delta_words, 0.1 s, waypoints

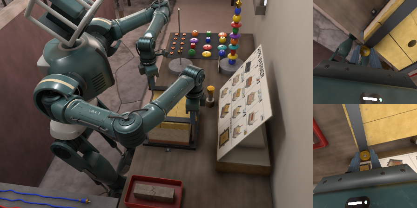R 76 799 777, 0 100 1, 19 0 98, 29. L -91 799 1001, 1 100 -1, 32 -1 -95, 27. Base. Camera 955, -6 68 73, 100 9 0

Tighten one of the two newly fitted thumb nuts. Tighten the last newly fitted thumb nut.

R right 2 up 1 near 1 cw 28 close 10 L up 1 away 1 tipaway 1 cw 28 close 9 B500500500
